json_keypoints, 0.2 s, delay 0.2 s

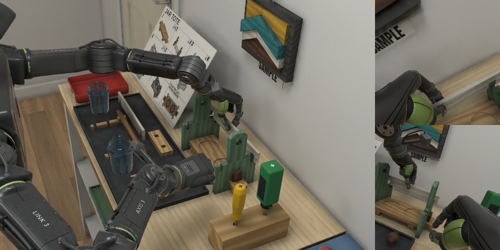R 504 -161 131, 34 45 -83, 90 9 42, 0, tips 15 37 124, 16 57 125, 6 43 74, -10 40 66, -21 39 60. L 676 24 126, 6 -17 -98, -99 -14 -4, 2, tips 17 -36 124, 21 -54 125, 6 -53 124, -10 -43 56, -22 -42 51. Base. Camera 167 -993 916, 28 77 -57, 94 -33 2
{"right": {"points": [463.2, -214.2, 230.6, 495.1, -161.8, 127.0, 513.1, -159.9, 135.4], "thumb": [14.9, 37.1, 124.3], "index": [16.1, 57.0, 125.2], "middle": [6.4, 43.2, 74.2], "ring": [-9.8, 40.1, 66.1], "little": [-21.5, 39.1, 59.9]}, "left": {"points": [668.3, 43.7, 244.5, 664.7, 22.1, 126.0, 686.7, 25.2, 126.9], "thumb": [16.7, -36.2, 124.2], "index": [21.1, -53.5, 125.4], "middle": [6.4, -53.3, 124.4], "ring": [-9.9, -43.2, 56.0], "little": [-21.9, -41.5, 50.8]}, "base": [0.0, 0.0, 0.000]}

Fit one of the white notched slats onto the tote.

{"right": {"points": [464.0, -214.1, 230.4, 495.9, -161.7, 126.7, 513.9, -159.8, 135.2], "thumb": [14.5, 36.3, 124.7], "index": [16.0, 57.2, 125.2], "middle": [5.6, 43.1, 74.2], "ring": [-9.9, 40.5, 66.6], "little": [-21.3, 39.2, 59.9]}, "left": {"points": [668.9, 44.7, 257.7, 666.3, 24.0, 139.1, 686.1, 26.9, 139.9], "thumb": [19.0, -64.8, 111.3], "index": [19.0, -34.5, 116.2], "middle": [5.3, -42.3, 118.3], "ring": [-10.0, -43.1, 55.8], "little": [-21.6, -41.5, 50.7]}}
